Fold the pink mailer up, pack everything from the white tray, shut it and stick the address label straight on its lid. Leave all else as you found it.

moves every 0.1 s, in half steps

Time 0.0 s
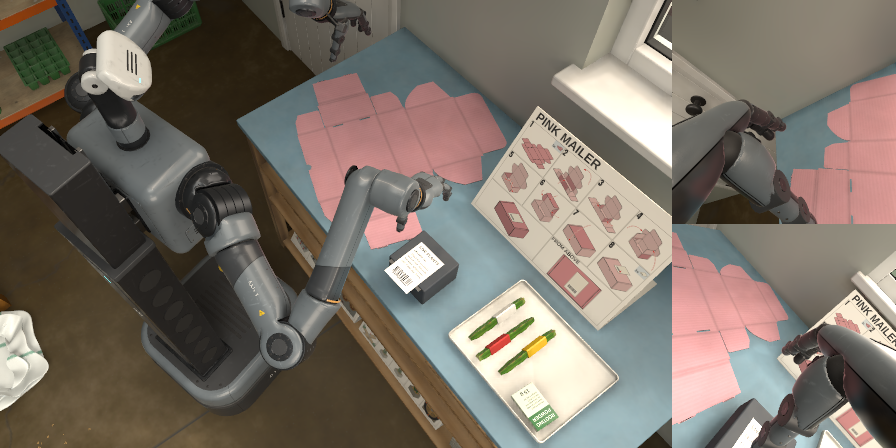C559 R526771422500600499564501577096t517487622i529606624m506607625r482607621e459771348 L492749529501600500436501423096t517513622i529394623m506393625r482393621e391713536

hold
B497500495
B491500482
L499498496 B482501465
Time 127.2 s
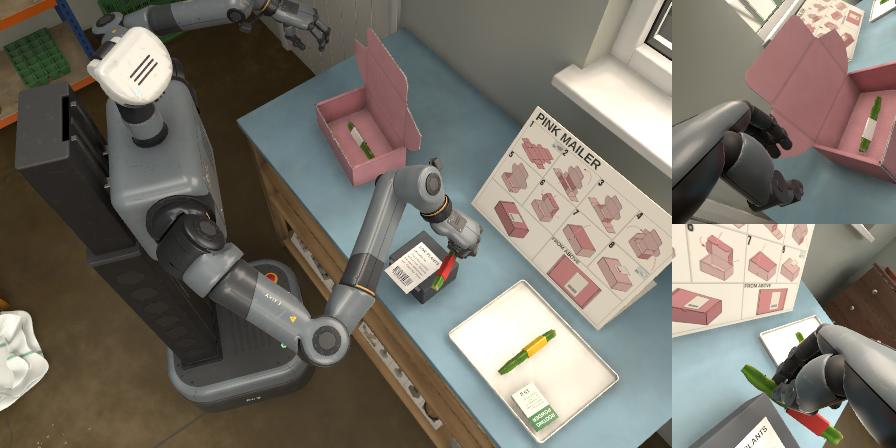C559 R545786408494600501590506457000t516542623i524556624m506555625r486543556e477760345 L467766546524597507405522520037t517480623i526426625m506426624r487460567e346747541

R417498598503464506500e506516527
R418498600503464506500e509514536
R415498600503466506500e512514541
R417496598501466504500e514512547
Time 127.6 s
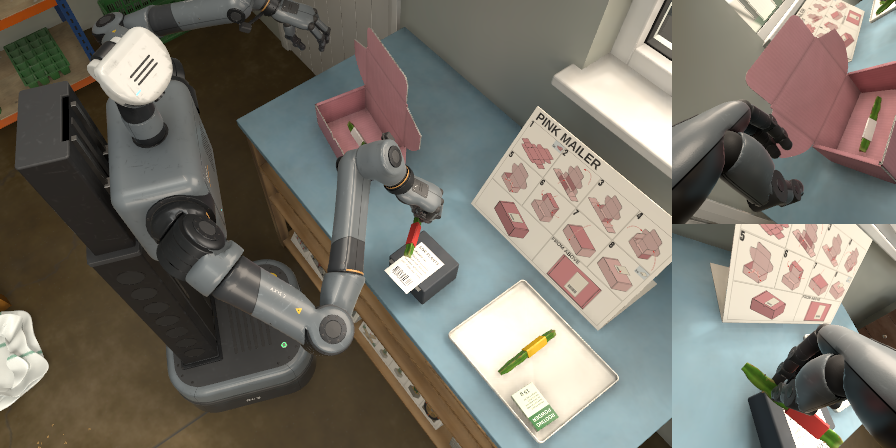C559 R526785430491600501598509482000t517541624i524556625m506554625r486543556e478763352 L467766546524597507405522520037t517480623i526426625m506426624r487460567e346746541

R418498597501464504500e514510550
R422498601503466506500e515508560
R431498607503470506500e518504574
R442500613500474506500
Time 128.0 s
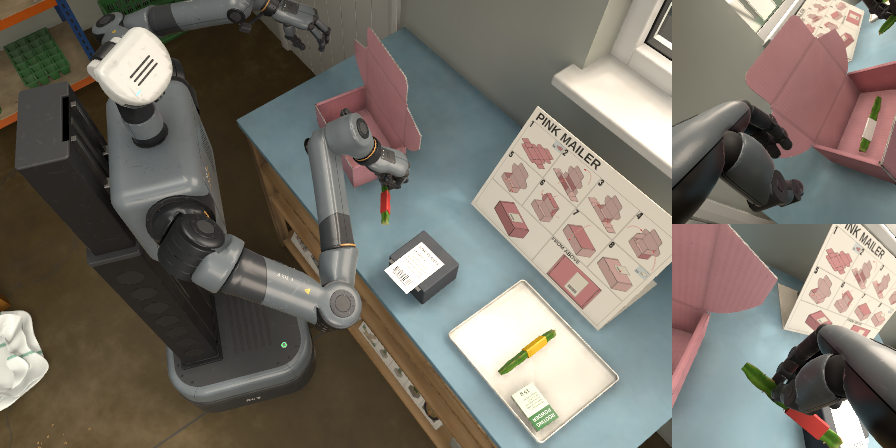C559 R509785452488599499599512507000t517541624i524556625m506554625r486543556e482765366 L467765546524597507405522520037t517480623i526426625m506426624r487460567e346746541

R451502618500478506500
R457502620501480504500
R459502619500480503500
R460502621500478503500e500474599
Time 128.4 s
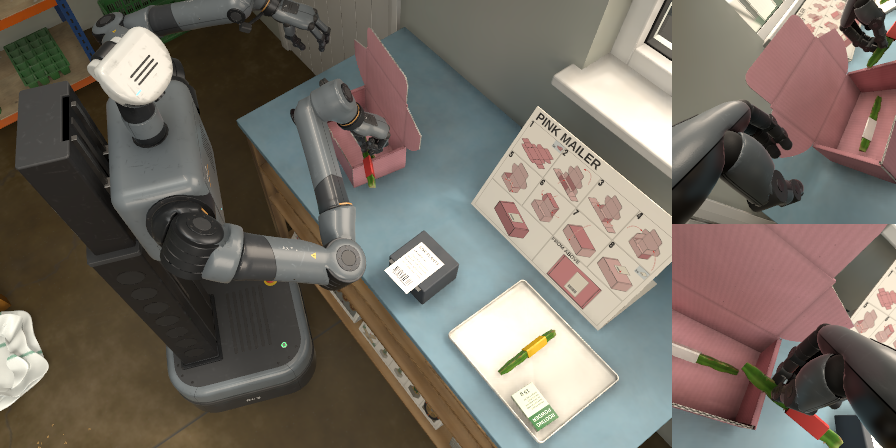C559 R499786478485599495596516523000t517541624i524556625m506554625r486543556e484763388 L467766546524597507405522520037t517480623i526426625m506426624r487460567e346746541

R458502622501478504500e506446594
R460512618501480504500e510422584
R464528608501484504500e501426579
R477558580501488504500e484472559
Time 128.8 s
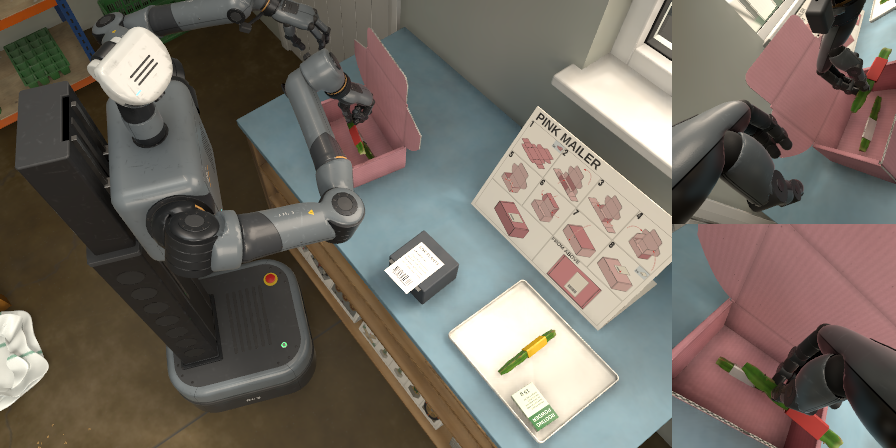C559 R490789504482598491591520537000t518541624i524556625m506554625r486543556e484749408 L467766546524597507405522520037t517480623i526426625m506426624r487460567e346747541

R490596539t506535481m500480487e480520525
R498608510503498500500e483540502
R501590499e486536494
R503562497e490526493
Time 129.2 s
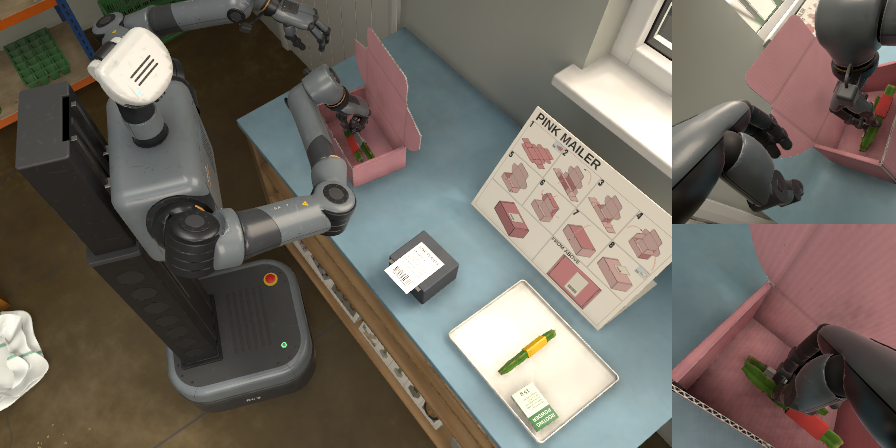C559 R488809509482598491589521540000t517541624i524556625m506554625r486543556e480754412 L467766546524597507405522520037t517480623i526426625m506426624r487460567e346746541

R501536499e495516494
R501520499e497508497
hold
hold
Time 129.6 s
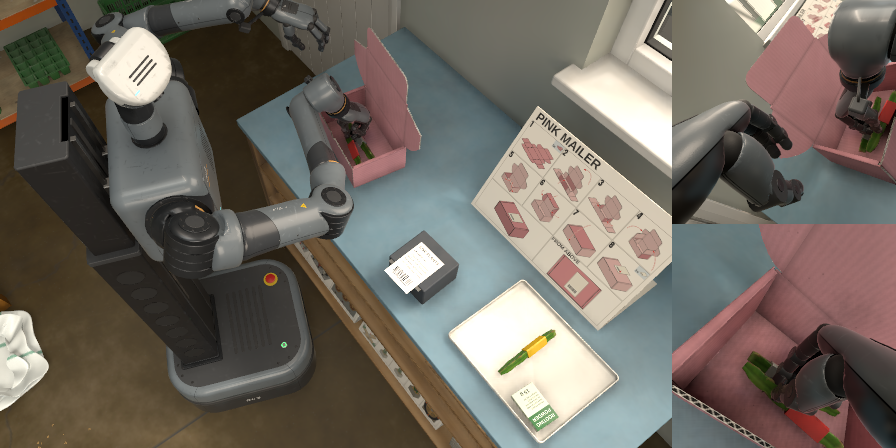C559 R489813509483598492590519540000t518541624i524556625m506553624r486543556e479756412 L467765546524597507405522520037t517480623i526426625m506426624r487460567e346746541

hold
hold
Rt503519493i499490496m500490495
Rt499500500i500499500m500501500
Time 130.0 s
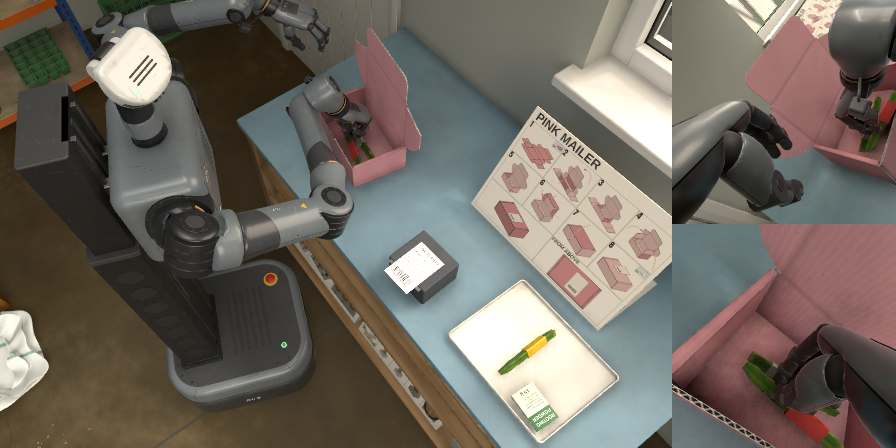C559 R489813509483598492590519540000t518541624i524556625m506553624r486543556e479756412 L467765546524597507405522520037t517480623i526426625m506426624r487460567e346746541

Rt500499500i500501500
Rt500499499i500502500m500503500
Rt500500499i500502499m500504500
R499508499t500499499i500503500m500505501
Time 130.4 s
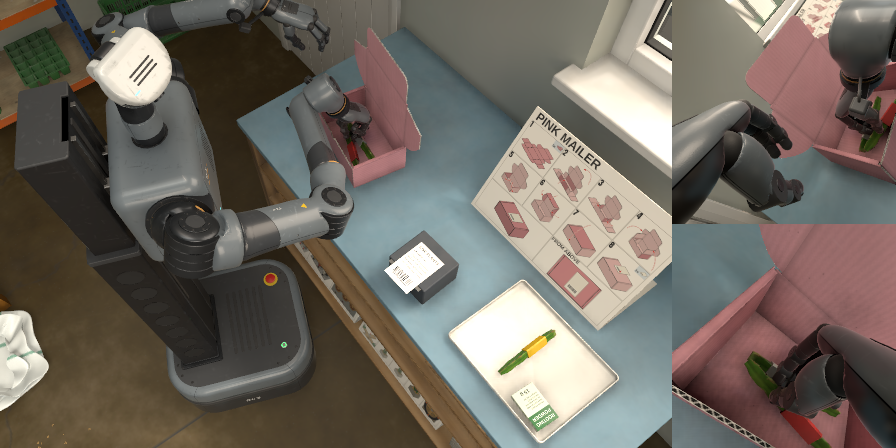C559 R489813509483598492590519540002t518537624i524558625m506553623r486543556e479756412 L467765546524597507405522520037t517480623i526426625m506426624r487460567e346746541

Rt500491500i501509500m500513502r500499504
Rt499490499m500516502r500499505
Rt499493500m500517503r500499505
Ri500505501m500516504r500499506
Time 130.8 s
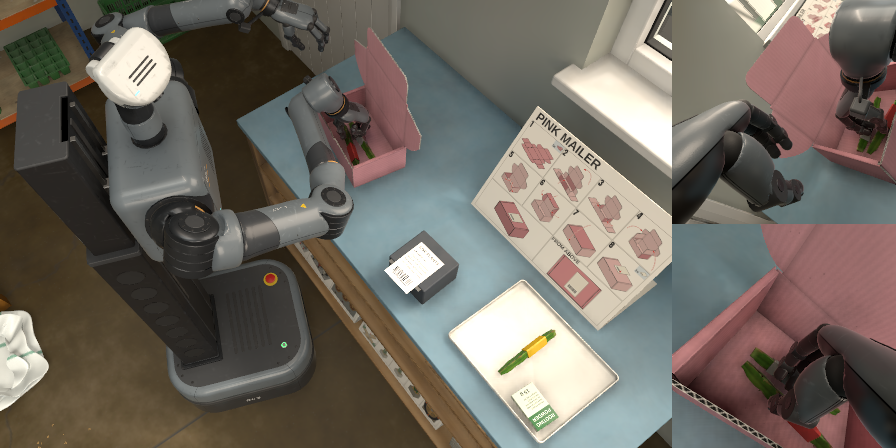C559 R488813509483598492590519540017t517529623i525565624m506560622r487541561e479756412 L466765546524597507405522520037t517480623i526426625m506426624r487460567e346746541

R504480499t500501500i500503500m500514504r500499505
R504430499t500501500i500503500m500513504r500499504
R507394487500502500500i500499500m500501501r500500502
R509390463500506497500i500496500m500493499e531460471
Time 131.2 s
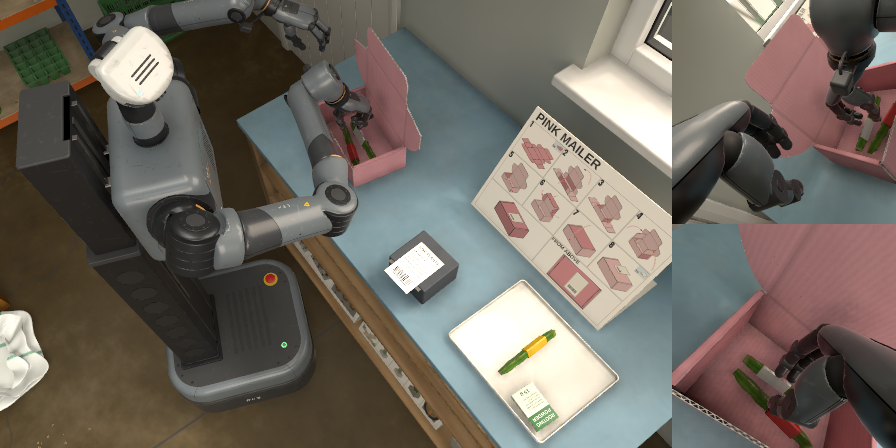C559 R489803509482598492590520540025t517529623i525568625m506573626r487540566e482752411 L467766546524597507405522520037t517480623i526426625m506426624r487460567e346747541

R519416433502512496500m500491499r500500501
R532456400503518492500
R540484382502522490500
R540492377502522490500
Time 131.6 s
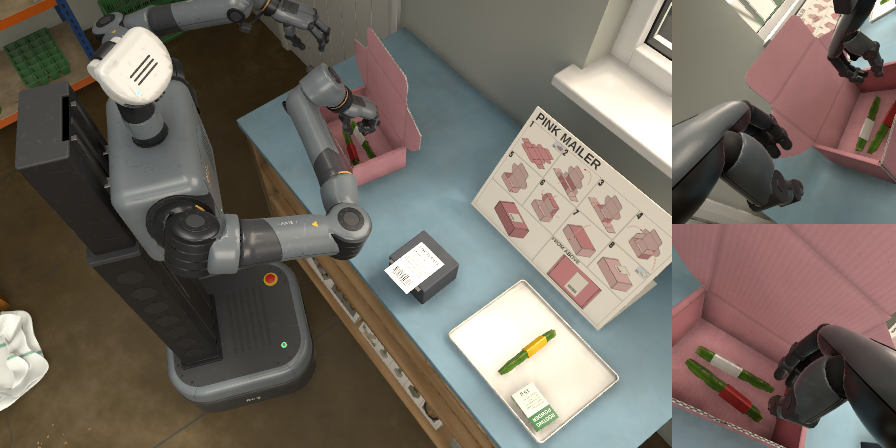C559 R495788489488599496595512529019t517529623i525564625m506565625r487540567e489750394 L467766546524597507405522520037t517480623i526426625m506426624r487460567e346747541

R539492378500522489500e510506391
R537492379500522489500e503498393
R542494378502524490500e494498392
R549498380500524492500e486496395
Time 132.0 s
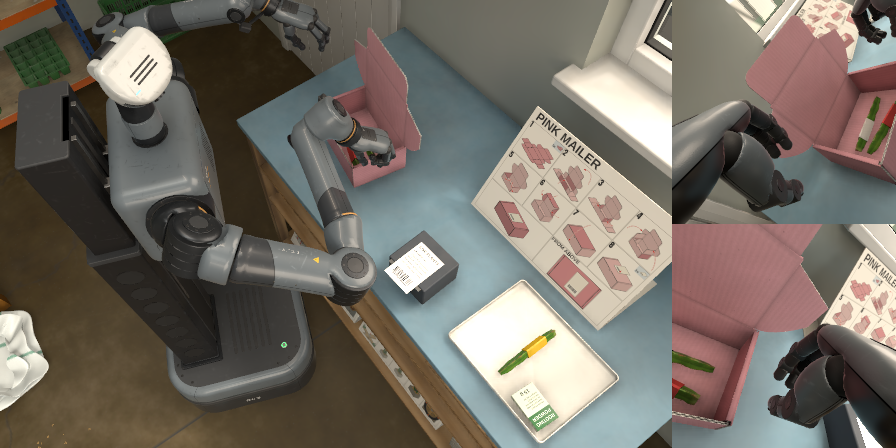C559 R504787463496600500599504512019t517529623i525564625m506564625r487540567e489751370 L467766546524597507405522520037t517480623i526426625m506426624r487460567e346747541

R556500384500526494500e480492403
R562502389499530499500
R569504393497530500500
R574506395497530500500
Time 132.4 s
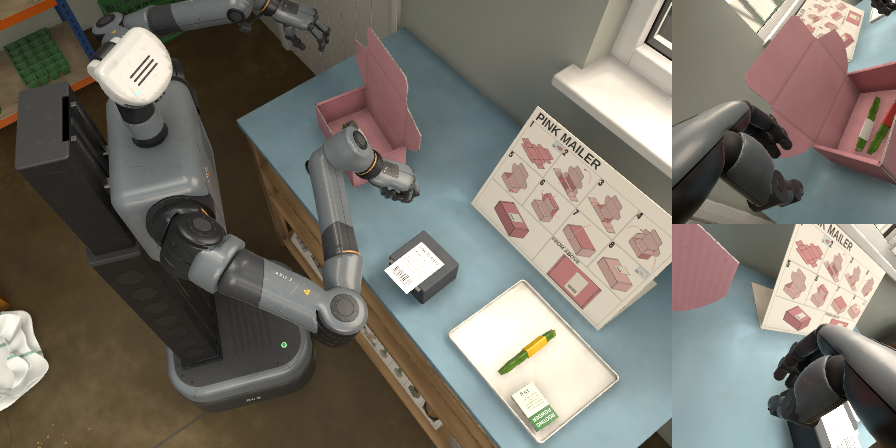C559 R516787441499600501600501494019t517529623i525564625m506564625r487540567e484750350 L467766546524597507405522520037t517480623i526426625m506426624r487460567e346747541

R574506395499530499500e473480437
R571506394500530500500e473476443
R569504396500530500500e474480453
R571504394499532499500e476484460
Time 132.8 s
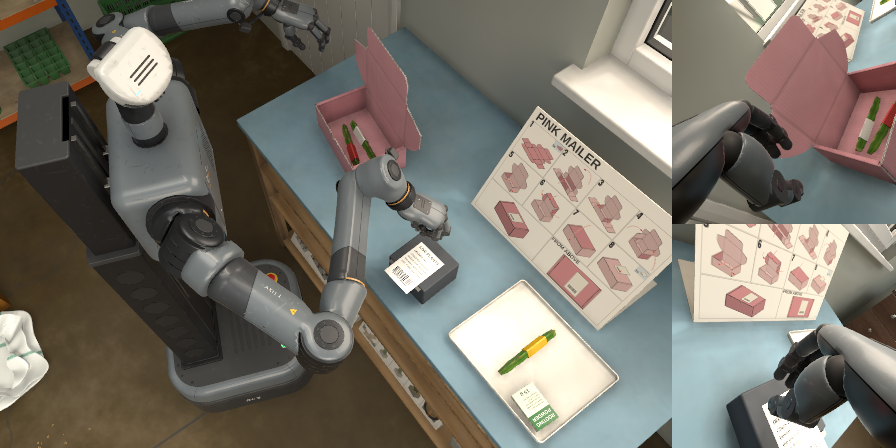C559 R534788415499600501595501469019t517529623i525564625m506564625r487540567e478745337 L467765546524597507405522520037t517480623i526426625m506426624r487460567e346746541

R572506396499532499500e480484467
R572506396500530500500e484484474
R571504397500530500500e486486480
R569504396499530499500
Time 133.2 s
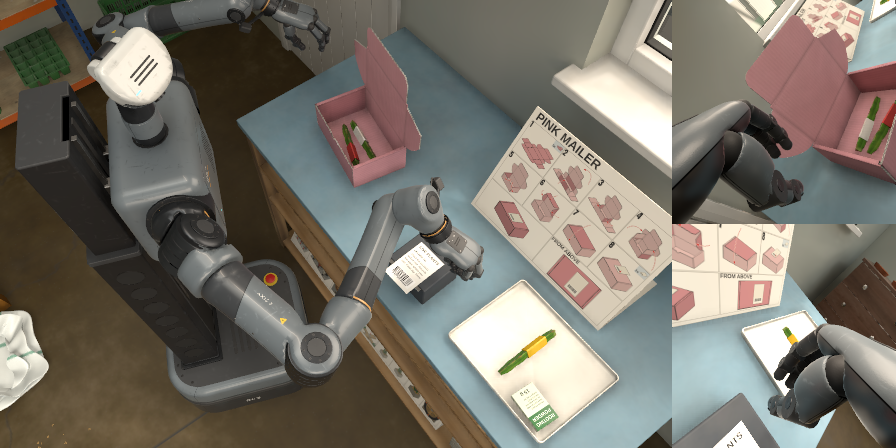C559 R550789393499600501585502447019t517529623i525564625m506564625r487540567e474742331 L467766546524597507405522520037t517480623i526426625m506426624r487460567e346747541

R569504396499530499500
R571504397499530499500
R571504397499530499500
R572504396499530499500e514496515
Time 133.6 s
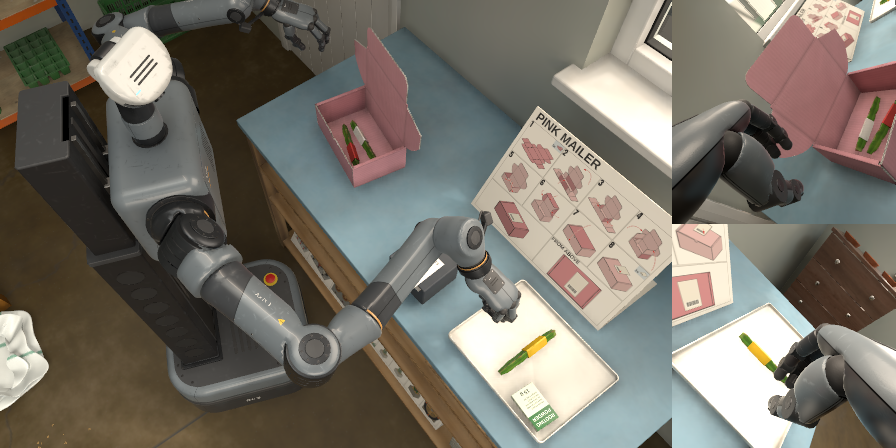C559 R565790369499600501571501429019t517529623i525564625m506564625r487540567e475742332 L467766546524597507405522520037t517480623i526426625m506426624r487460567e346746541

R566518404499526499500e516500520
R556540419499522499500e518512527
R537542446499516499500
R518520478
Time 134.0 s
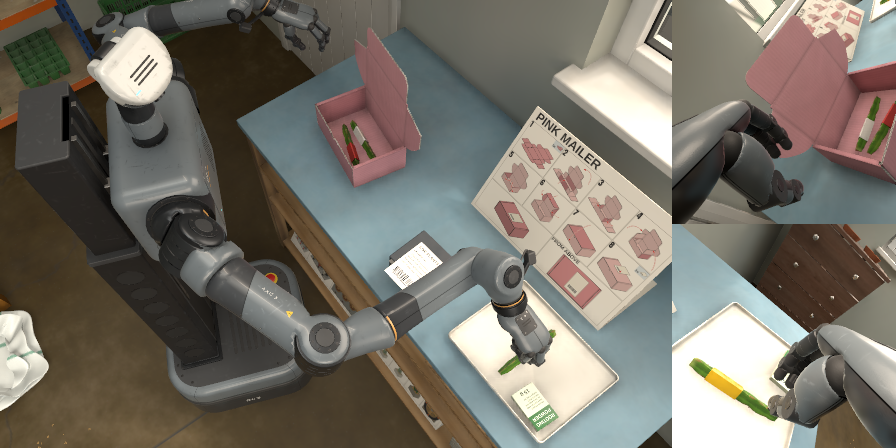C559 R577797352498600501557502418019t517529623i525564625m506564625r487540567e478743337 L467766546524597507405522520037t517480623i526426625m506426624r487460567e346746541

hold
hold
R499500501
R500502500
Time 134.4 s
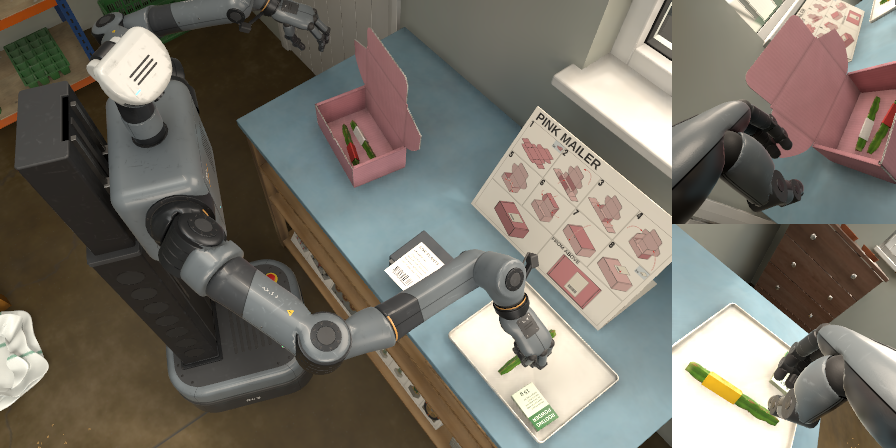C559 R578797351499600500557501418019t517529623i525564625m506564625r487540567e479743337 L467766546524597507405522520037t517480623i526426625m506426624r487460567e346746541

hold
R500502500
hold
hold
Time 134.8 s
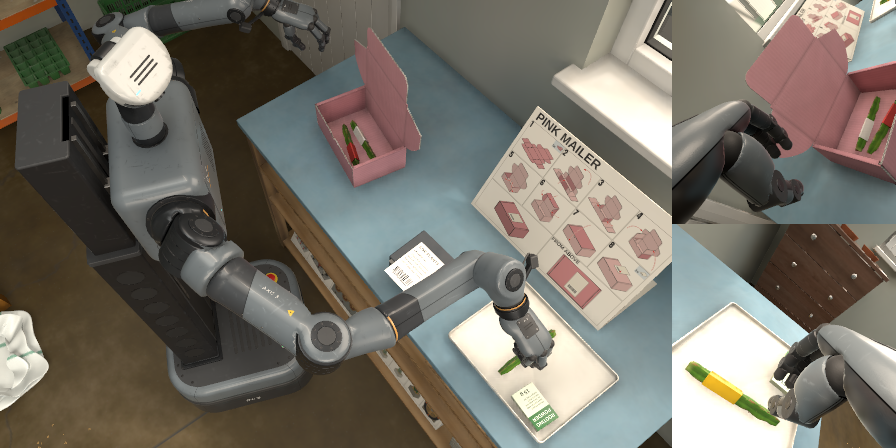C559 R578798351499600500557501418019t517529623i525564625m506564625r487540567e479743337 L467766546524597507405522520037t517480623i526426625m506426624r487460567e346746541

hold
R501538501t500497500i500503500m500503500
R503574503
R501578501
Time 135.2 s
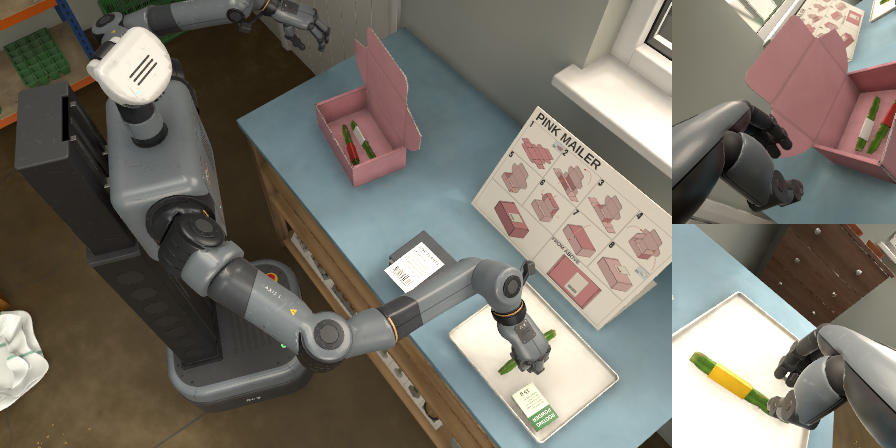C559 R578808352499600500557501418023t517527623i525566625m506567625r487540567e479747339 L467766546524597507405522520037t517480623i526426625m506426624r487460567e346746541

R500558500
R499536501
R499522501
hold
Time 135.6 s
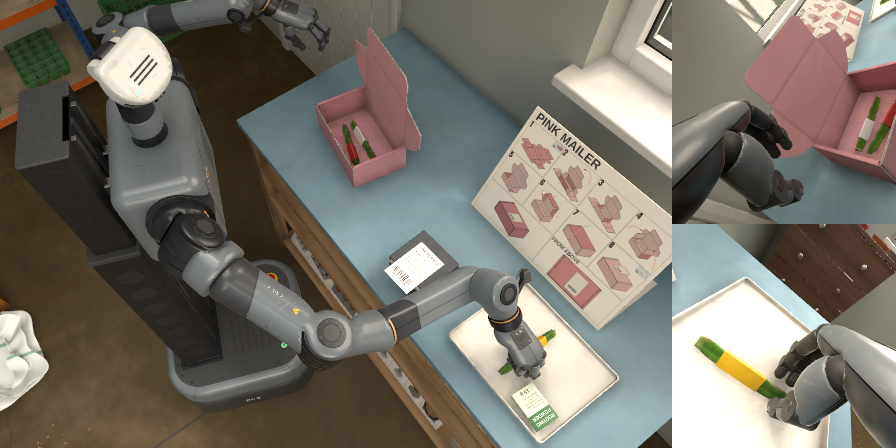C559 R578815352499600500557501418024t517526623i525567625m506567625r487540567e479751342 L467766546524597507405522520037t517480623i526426625m506426624r487460567e346746541

hold
R500500500
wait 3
R500498500
hold
hold
R500498500
hold
hold
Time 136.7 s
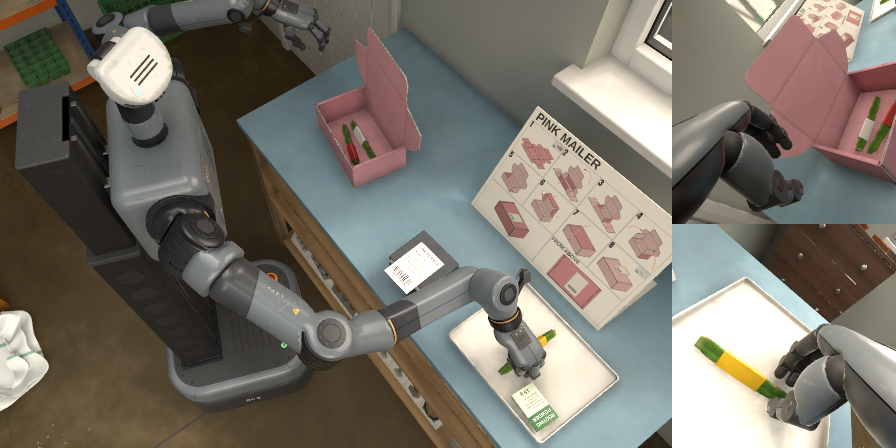C559 R578815352499600500557501418024t517526623i525567625m506567625r487540567e479751341 L467766546524597507405522520037t517480623i526426625m506426624r487460567e346746541

Rt500505500i500495500m500494500
hold
Rt500505500i500495500m500494500
Rt500504500i500495500m500494500
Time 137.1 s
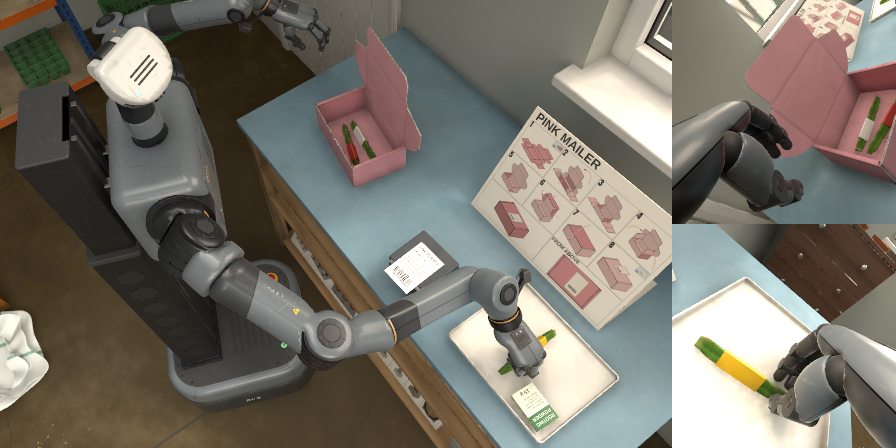C559 R578815352499600500557501418014t517531623i525562625m506561625r487540567e479751341 L467766546524597507405522520037t517480623i526426625m506426624r487460567e346746541

Rt500504500i500495500m500494500
Rt500504500i500495500m500494500
Rt500504500i499495500m500494499
Rt500504500i499495500m500495499
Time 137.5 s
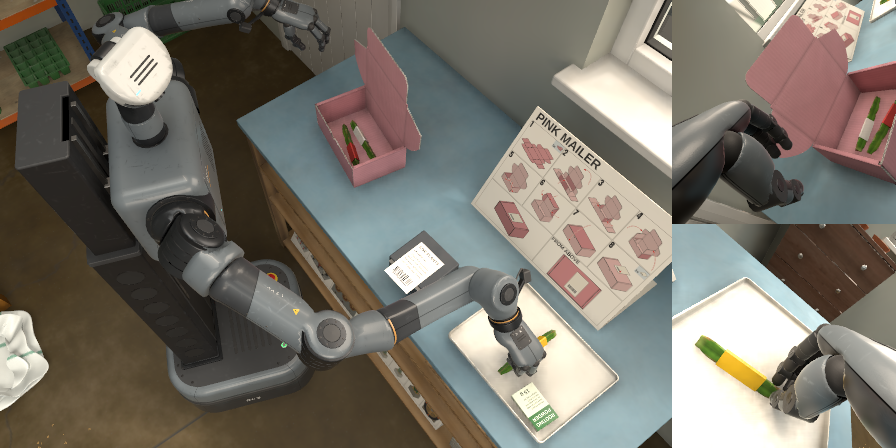C559 R578815352499600500557501418003t517535624i524556625m506554625r487540567e479751341 L467766546524597507405522520037t517480623i526426625m506426624r487460567e346746541

Ri499494500
Rt501513495i500494497m500494497r500500499
Rt503527488i499488494m500489493r500500497
Rt505536480i499483490m500484489
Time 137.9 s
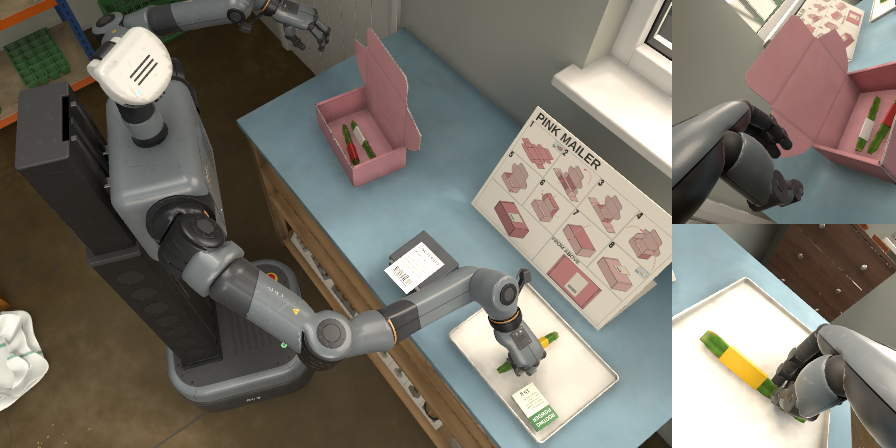C559 R578815352499600500557501418000t517539623i524554624m506553624r487540565e479751341 L467766546524597507405522520037t517480623i526426625m506426624r487460567e346746541

R500498500t505534482m500484490r500500497
R500492500i498481491m500482490r500500497
R500482500r500500497
R500470500r500500497
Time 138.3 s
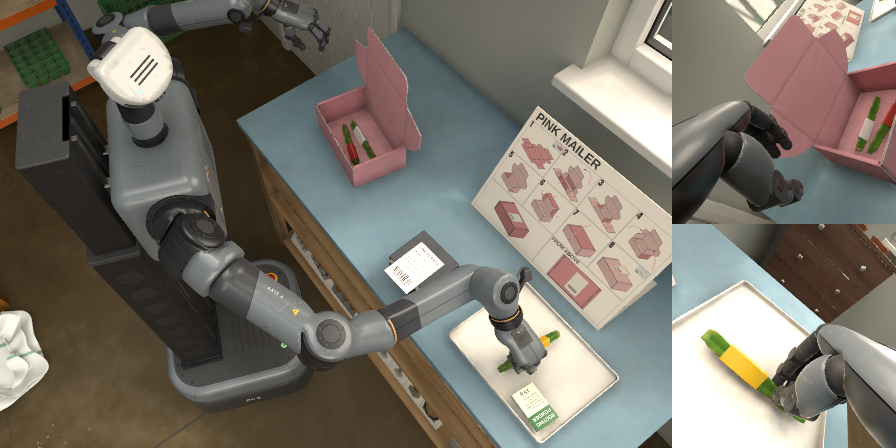C559 R578812352499600500557501418000t516540622i524554624m506552624r487540561e479750341 L467766546524597507405522520037t517480623i526426625m506426624r487460567e346746541

R499454499
R500438500r500501497e499468484
R500444500
R500472500
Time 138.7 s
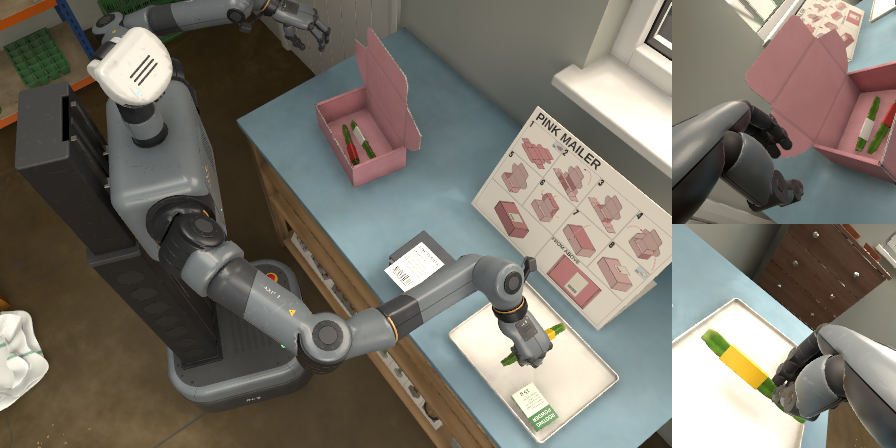C559 R578801351500600500557500418000t516539622i524554624m506552624r487541558e479745338 L467766546524597507405522520037t517480623i526426625m506426624r487460567e346747541

Rr500501498
R501500501
hold
R496472507500498500500
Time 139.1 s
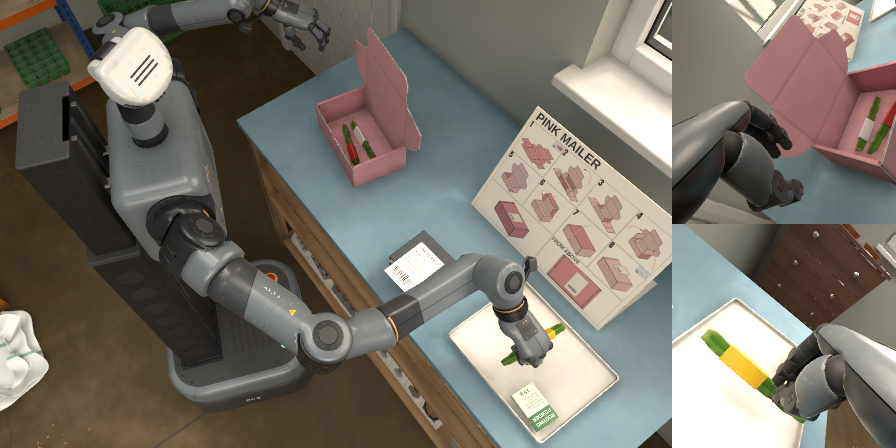C559 R578801352499600500557501418000t516539622i524554624m506552624r487542557e479745338 L467766546524597507405522520037t517480623i526426625m506426624r487460567e346747541

R490426515501494501500
R473416539503488503500
R448450574503478506500
R431482596503472509500e485490478
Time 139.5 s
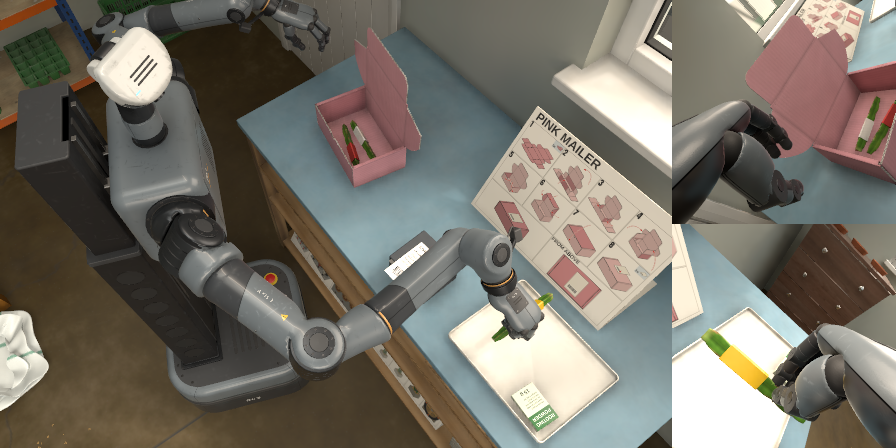C559 R570787364497600501567503426000t516539622i524554624m506552624r487542556e477740334 L467766546524597507405522520037t517480623i526426625m506426624r487460567e346747541

R428494601504470510500e488492484
R428498604504468510500e492500491
R428500604505468509500e499502499
R426500605505468509500
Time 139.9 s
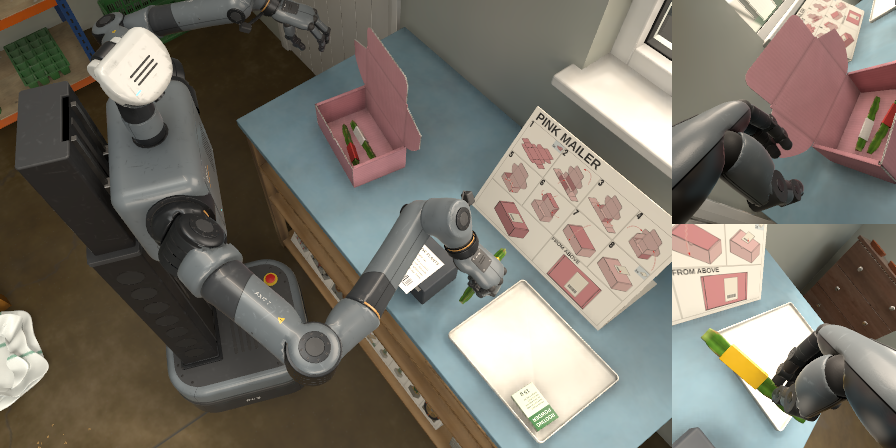C559 R554786386491600503582509444000t516539622i524554624m506552624r487542556e475740331 L467766546524597507405522520037t517480623i526426625m506426624r487460567e346746541

R428498607504468510500
R428500607504468510500
R428500604504470510500
R429498603503470509500e520510530
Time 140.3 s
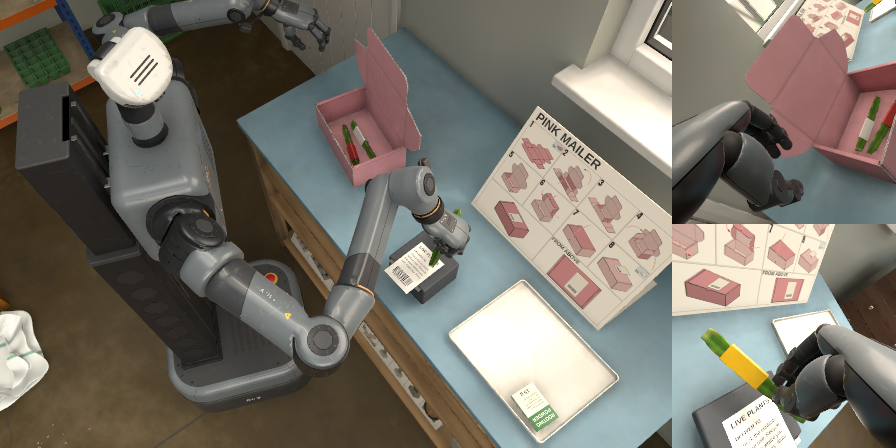C559 R538786409484599502592516465000t516539622i524554624m506552624r487542556e478743336 L467766546524597507405522520037t517480623i526426625m506426624r487460567e346746541

R428498604504468507500
R428498604505470509500
R428498604505470509500
R431496604504468507500
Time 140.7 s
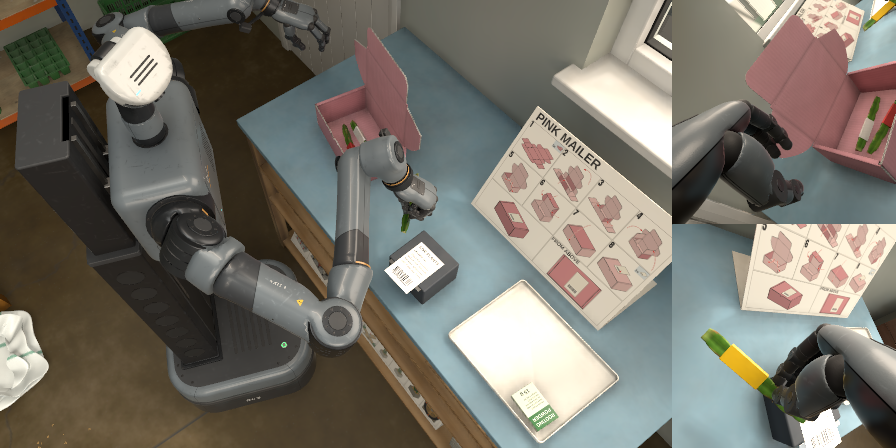C559 R524785429479598501597521485000t516539622i524554624m506552624r487542556e483746346 L467766546524597507405522520037t517480623i526426625m506426624r487460567e346746541

R431498604503468509500e528510567
R432498606504470510500t507532483m500482489r500501500e526506571
R435500609503472511500e525506584
R440500612500472511500
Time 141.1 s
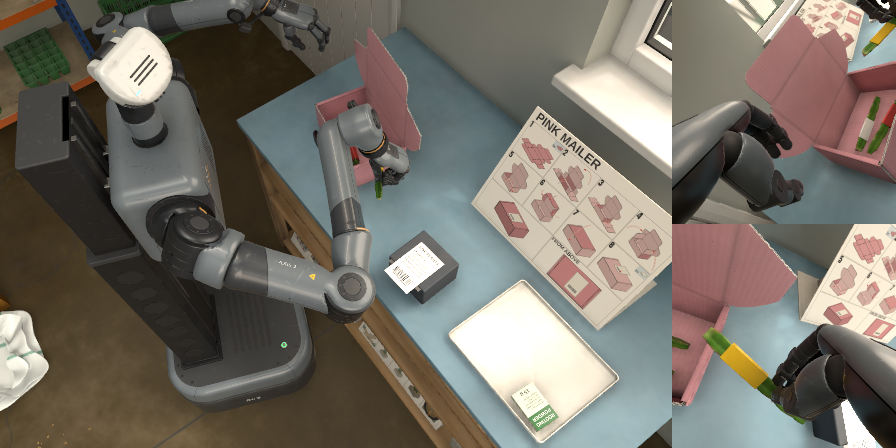C559 R507785456471596495595529511000t517539623i524554624m506552624r486543556e489748362 L467766546524597507405522520037t517480623i526426625m506426624r487460567e346746541

R445502613500474511500
R446504615498474513500
R446504615498474513500
R447512610500476511500
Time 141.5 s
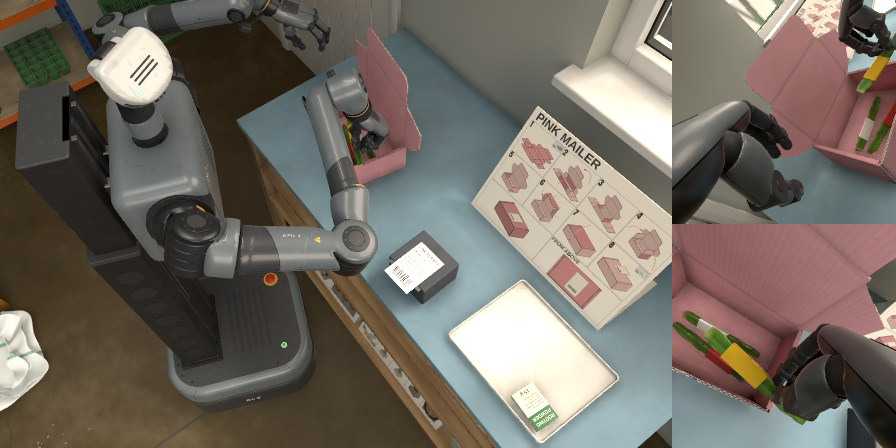C559 R495786480464592487588539528000t517539623i524554624m506552624r486543556e491748386 L467766546524597507405522520037t517480623i526426625m506426624r487460567e346746541

R451530602500478511500e483496596
R464562575500482508500e480508569
R485598536e481532529
R497604508
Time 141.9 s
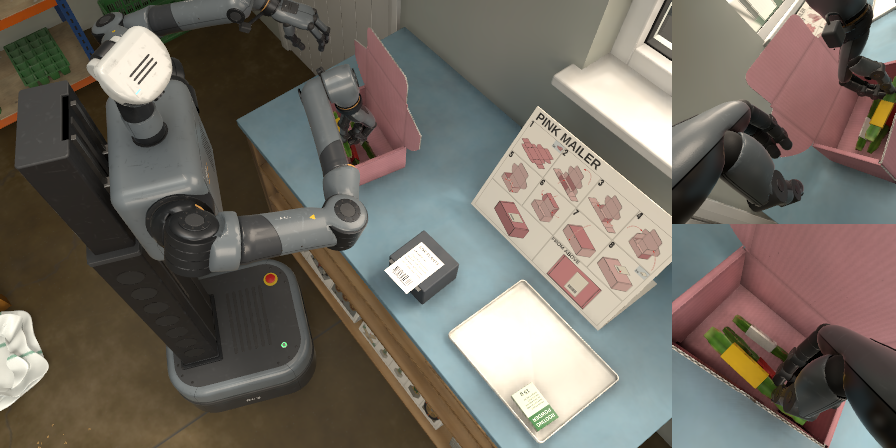C559 R488802494460590481582544537000t517539623i524554624m506552624r486543556e486750402 L467766546524597507405522520037t517480623i526426625m506426624r487460567e346746541

R501580499503500500500
R503552497
R501532499
R501516499
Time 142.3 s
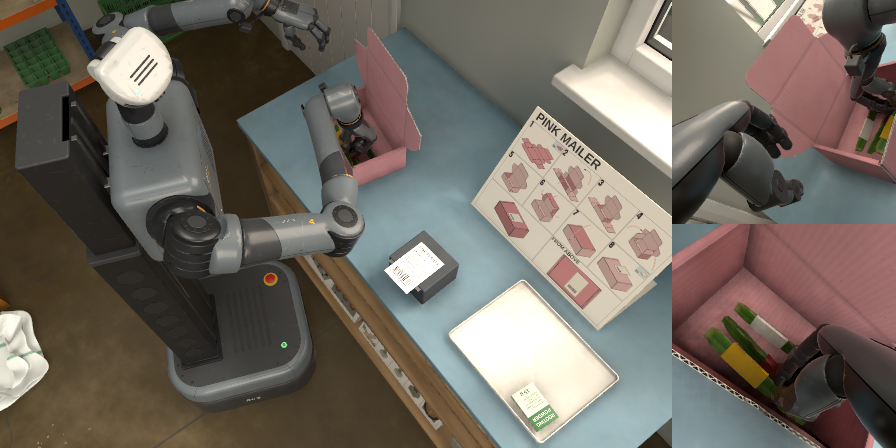C559 R488812494460590482582543537000t518539623i524554624m506551624r486543556e484756401 L467766546524597507405522520037t517480623i526426625m506426624r487460567e346747541

R501506499
hold
Rt504533483i498480490m500485490
hold
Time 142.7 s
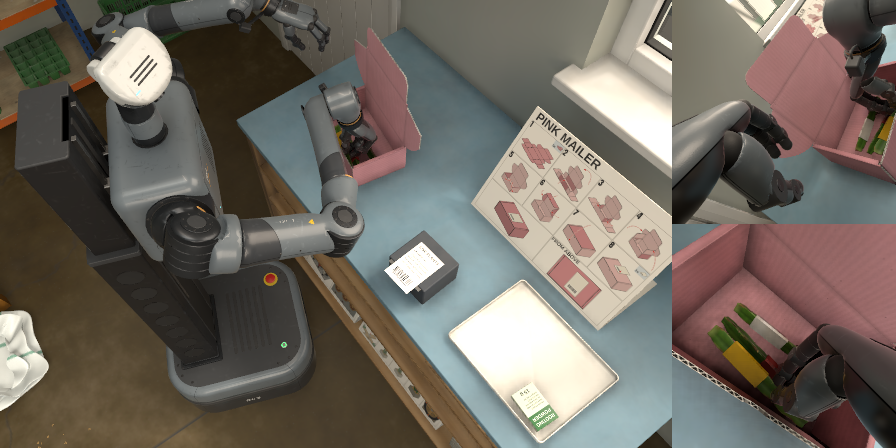C559 R488812494461590483582543537000t518539623i524554625m506551624r486543556e484756401 L467766546524597507405522520037t517480623i526426625m506426624r487460567e346747541

Rt502518493i499490496m500492496
R500504497t501500500i500500501m500500501
Rt500499500i500501500m500501500
Rt500499500i500501500m500502500
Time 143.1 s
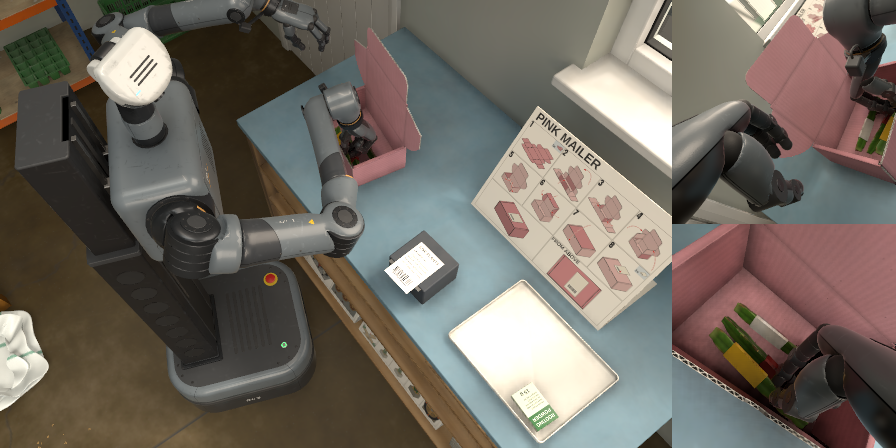C559 R488812494461590483582543537000t518536623i524555625m506551624r486543556e484756401 L467766546524597507405522520037t517480623i526426625m506426624r487460567e346747541

Rt500500499i500503499m500503500
Rt500499499m500504500
Rt500493500i501510500m500514501r500499504
Rt499492500i501512500m500517501r500499505
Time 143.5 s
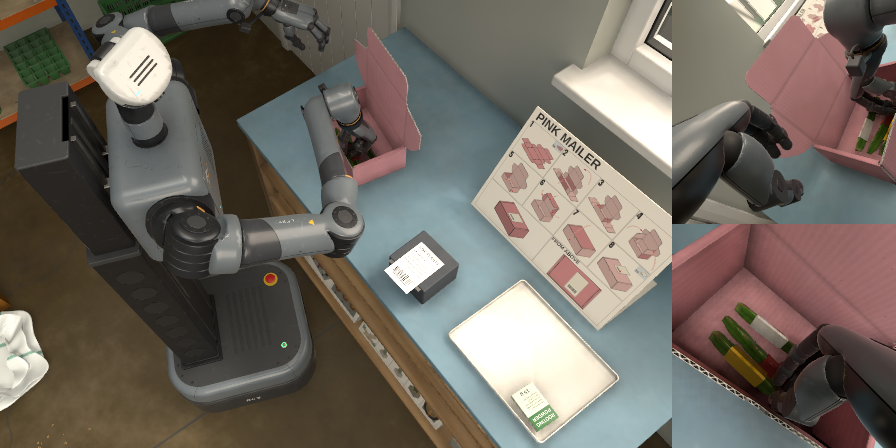C559 R488812494461590483582543538004t518534623i524556624m506553622r486543557e484756401 L467766546524597507405522520037t517480623i526426625m506426624r487460567e346747541

Ri501513501m500518503r500499505
Rt499498500i501511501m500516503r500499505
R501478499t499498501i501509502m500515504r500499505
R501426499m500514505r500499504
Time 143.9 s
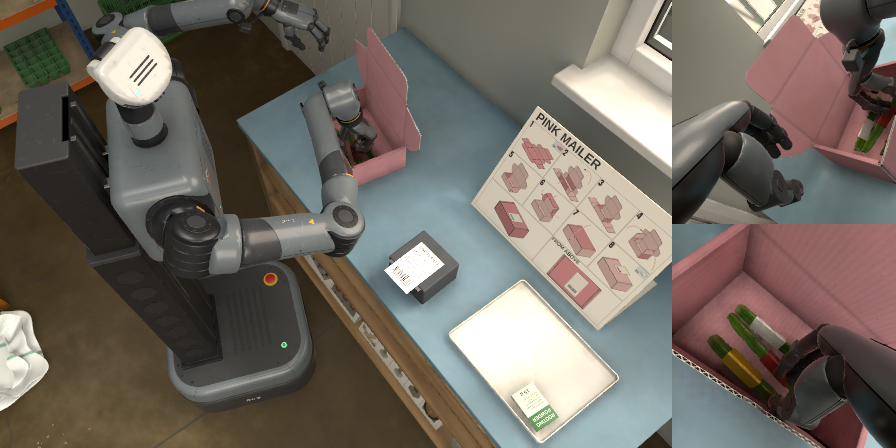C559 R488808494461590482582543537025t517529623i526569625m506571624r487541565e485755401 L467766546524597507405522520037t517480623i526426625m506426624r487460567e346747541

R508394482502500496500i500500501m500503502e523458481
R521396450506500486500t500501500i500495500m500493500
R535424417509498478500i499494500m500491499
R547460392512498472500m500493499r500500501
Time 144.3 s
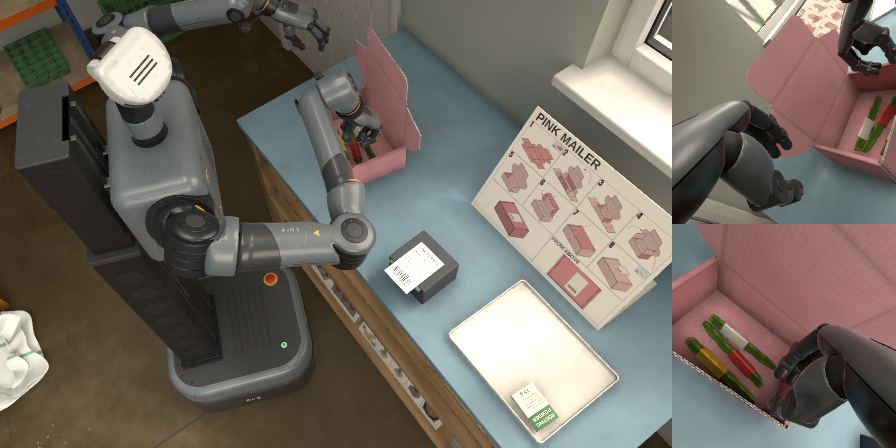C559 R494789481473596488587530540020t517529624i525565625m506566625r487541566e490748390 L467766546524597507405522520037t517480623i526426625m506426624r487460567e346747541

R553482381514498468500
R551488377515498466500
R551492380514498471500e473488352
R557496380509498480500
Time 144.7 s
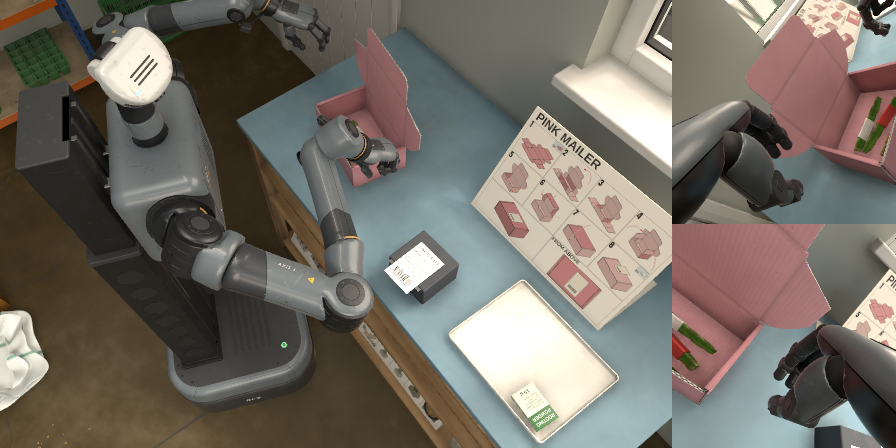C559 R505787459494600498590506543018t517529624i525564625m506564625r487541567e488748358 L467766546524597507405522520037t517480623i526426625m506426624r487460567e346747541

R561500381503498489500
R564502384502498496500
R565504386e445458407
R565504386500498500500e444450421
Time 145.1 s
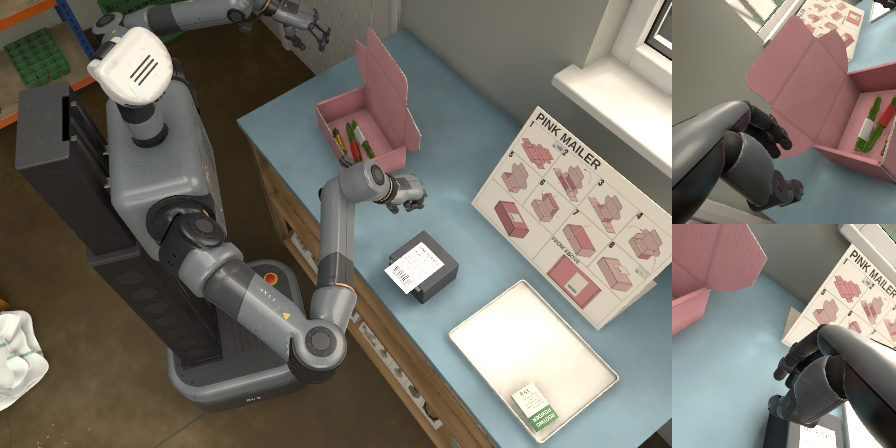C559 R519787433499600500590501544018t517530624i525564625m506564625r487541567e476741333 L467766546524597507405522520037t517480623i526426625m506426624r487460567e346746541

R565504386e442450431
R565504386e448448445
R565504386499498499500
R567502387
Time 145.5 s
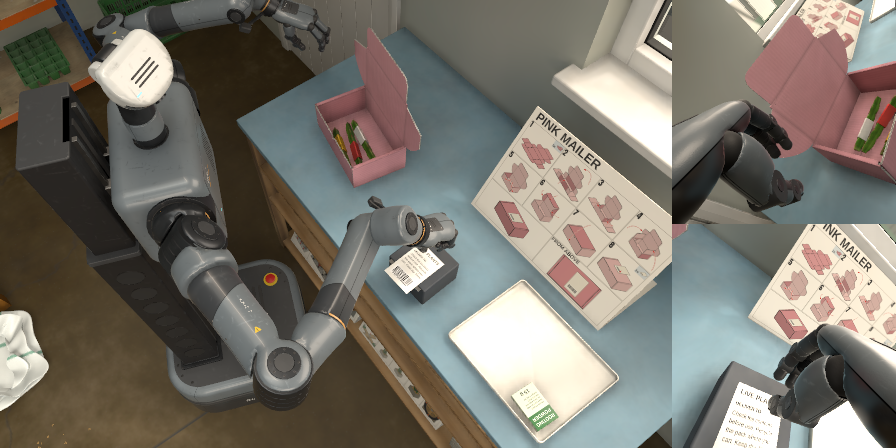C559 R535788405500600499589501546018t517530624i525564625m506564625r487541567e464730320 L467766546524597507405522520037t517480623i526426625m506426624r487460567e346747541

R567504387
R567506384500500500500
R565504386500498500500
R565504386
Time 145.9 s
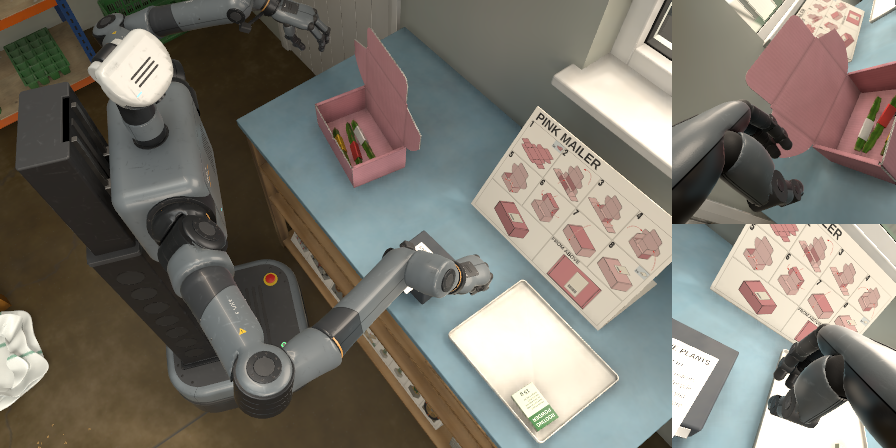C559 R550789380499600500588501547018t517530624i525564625m506564625r487541567e458724316 L467766546524597507405522520037t517480623i526426625m506426624r487460567e346747541

R565504386
R564504387
R564504387499498499500
R565504386e525514515
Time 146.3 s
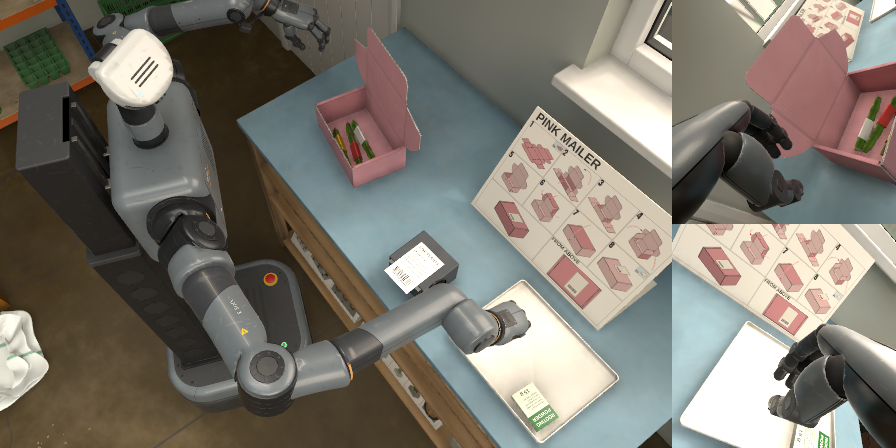C559 R564790355499600500588501548018t517530624i525564625m506564625r487541567e459725317 L467766546524597507405522520037t517480623i526426625m506426624r487460567e346747541

R565504386497498500500
R565504386
R558516398
R546532418499498499500
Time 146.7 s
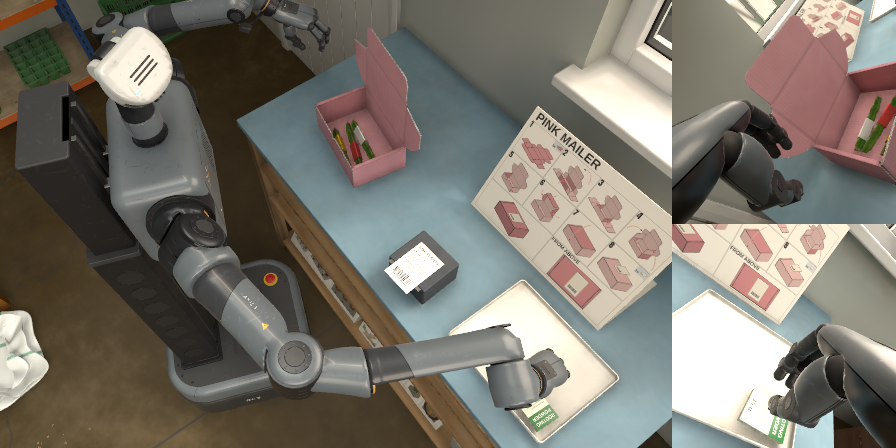C559 R577792332499600501587501549018t517530624i525564625m506564625r487541567e469732324 L467766546524597507405522520037t517480623i526426625m506426624r487460567e346746541

R536542436
R521528464
hold
hold
